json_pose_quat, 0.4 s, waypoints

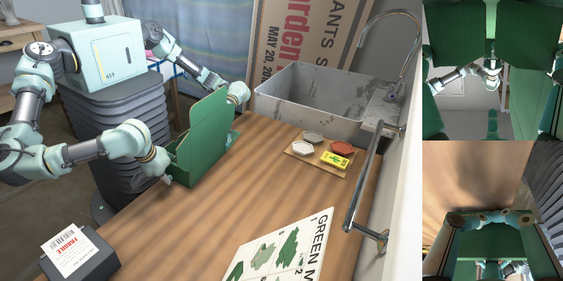R 479 -138 801, -2 43 -90, -88 42 22, 6, tips 0 -7 142, 6 1 141, -17 8 146. L 470 75 865, 3 -97 -26, 84 16 -51, 142, tips 0 93 140, 81 -49 139, -78 -45 142. Base. Camera 931 -494 1362, -49 63 -60, 79 61 0
{"right": {"position": [0.479, -0.138, 0.801], "rotation": [0.105, -0.505, 0.835, 0.193], "gripper": 0.006, "thumb": [0.000, -0.007, 0.142], "index": [0.006, 0.001, 0.141], "middle": [-0.017, 0.008, 0.146]}, "left": {"position": [0.470, 0.075, 0.865], "rotation": [0.302, 0.374, 0.699, -0.529], "gripper": 0.142, "thumb": [0.000, 0.093, 0.140], "index": [0.081, -0.049, 0.139], "middle": [-0.078, -0.045, 0.142]}, "base": [0.000, 0.000, 0.000]}

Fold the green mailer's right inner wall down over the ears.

{"right": {"position": [0.480, -0.137, 0.796], "rotation": [0.091, -0.509, 0.840, 0.166], "gripper": 0.000, "thumb": [0.000, -0.009, 0.143], "index": [0.005, 0.002, 0.141], "middle": [-0.008, 0.005, 0.142]}, "left": {"position": [0.470, 0.076, 0.864], "rotation": [0.302, 0.373, 0.700, -0.529], "thumb": [0.000, 0.091, 0.141], "index": [0.078, -0.045, 0.141], "middle": [-0.078, -0.045, 0.141]}}
